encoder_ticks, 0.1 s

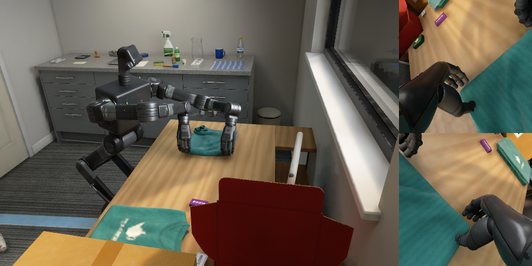R joints 108 -2 -106 96 -95 99 -27, 426 43 39, -8 12 -99, 56 -82 -14, 43, tips 15 18 124, 21 76 125, 4 76 125, -12 77 122, -28 79 109. L joints 80 22 -56 60 82 -83 -47, 623 121 40, -3 14 -99, -21 97 14, 43, tips 14 -18 124, 21 -76 125, 4 -76 125, -12 -77 122, -27 -79 109. Torso joints 191. Base. Camera 1298 -1179 879, -49 75 -45, 85 53 -4
3282,2028,844,3146,962,3172,1736,43,15,18,124,21,76,125,4,76,125,-12,77,122,-28,79,109,2956,2294,1411,2726,2981,1106,1510,43,14,-18,124,21,-76,125,4,-76,125,-12,-77,122,-27,-79,109,191,0,0,2048

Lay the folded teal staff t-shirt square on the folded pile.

3273,2030,851,3146,954,3180,1737,43,15,18,124,21,76,125,4,76,125,-12,76,122,-28,79,109,2953,2294,1410,2727,2979,1109,1510,43,15,-17,124,21,-76,125,4,-76,125,-12,-77,121,-27,-79,109,190,0,0,2048
